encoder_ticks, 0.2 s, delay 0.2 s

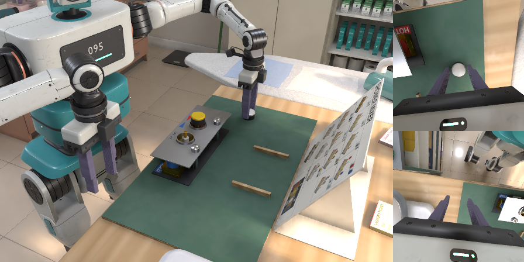R joints 101 52 -84 120 -76 100 -122, 374 -204 173, 0 0 -100, -21 98 0, 56. L joints 106 84 -115 111 88 -81 39, 374 431 36, 0 0 -100, -20 98 0, 55. Torso joints 390. Base. Camera 944 -594 762, -50 65 -57, 79 62 0
3200,2639,1095,3411,1180,3183,655,56,3257,3004,741,3316,3049,1123,2492,55,390,0,0,2048

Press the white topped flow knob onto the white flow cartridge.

3200,2639,1095,3411,1180,3183,655,56,3246,3002,737,3314,3043,1139,2493,15,390,0,0,2048
